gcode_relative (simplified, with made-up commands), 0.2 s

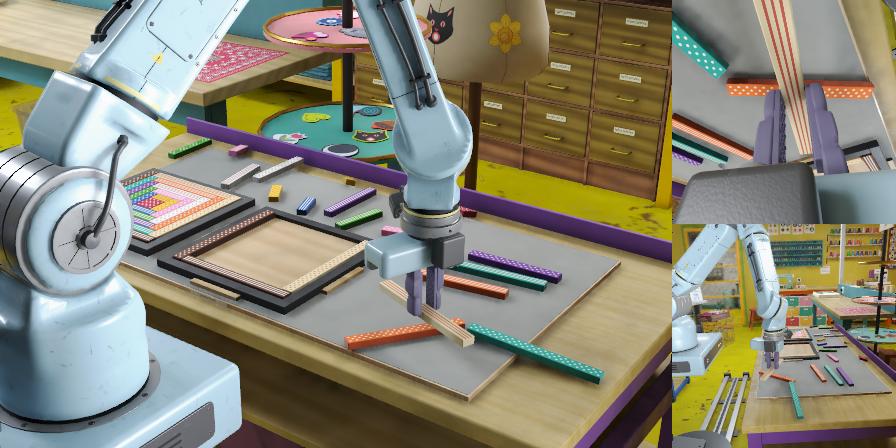R 441 -167 791, 0 -1 -100, -93 37 0, 15. Base. Camera -446 -706 1352, 73 55 -41, 60 -80 -1

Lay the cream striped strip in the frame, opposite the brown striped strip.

G91 G1 X23.6 Y41.7 Z0.3 A-0.5 B-0.1 C3.1 S0.0
